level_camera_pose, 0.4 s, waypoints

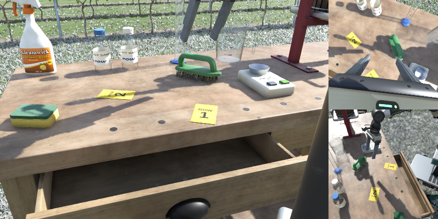R 102 180 807, -24 94 24, 85 9 52, 98. Camera 1230, 0 46 89, 100 0 0
R526545452476594524585509552098

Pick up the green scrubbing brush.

R536554469462589524559503581091
